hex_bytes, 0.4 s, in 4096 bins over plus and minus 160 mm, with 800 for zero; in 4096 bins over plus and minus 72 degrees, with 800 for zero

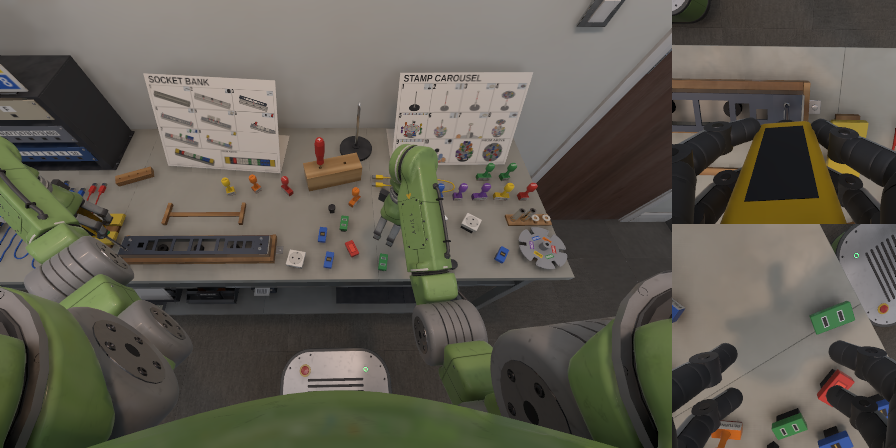R 151 677 371, 0 100 0, -52 0 -85, 64, tips 18 -40 147, 18 40 146, -18 40 146, -18 -40 146. L -613 623 340, 1 100 0, -100 1 0, 33, tips 19 25 145, 18 -24 146, -18 -22 145, -18 28 145. Base. Camera 802, 0 87 49, 100 0 0

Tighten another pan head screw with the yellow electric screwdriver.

8008008008008008007E5800800800800800800800800800800800800803800809800800800DB080080080080080080080080080080D800801800800800
